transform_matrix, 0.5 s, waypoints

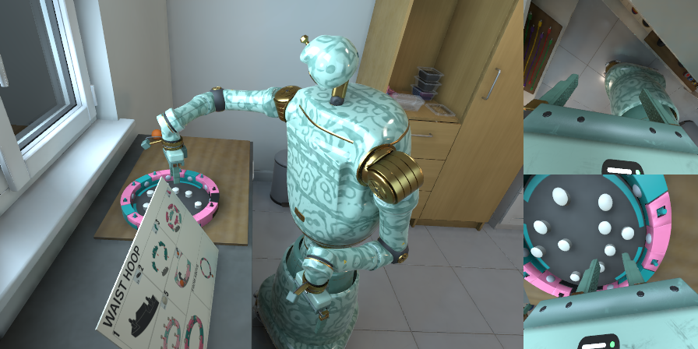R 489 -318 866, 0 0 -100, -1 -100 0, 41. L 254 237 690, 0 0 -100, 0 -100 0, 110. Base. Camera 697 665 1533, -42 -73 -54, -89 45 8
right matrix: 1.000 -0.014 0.000 0.489 -0.014 -1.000 0.004 -0.318 0.000 -0.004 -1.000 0.866; gripper: 0.041
left matrix: 1.000 0.000 -0.004 0.254 0.000 -1.000 0.000 0.237 -0.004 0.000 -1.000 0.690; gripper: 0.110
base: 0.000 0.000 0.000

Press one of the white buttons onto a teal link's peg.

right matrix: 1.000 -0.014 -0.001 0.489 -0.014 -1.000 0.004 -0.318 -0.001 -0.004 -1.000 0.855
left matrix: 1.000 0.000 -0.005 0.254 0.000 -1.000 0.000 0.237 -0.005 0.000 -1.000 0.690
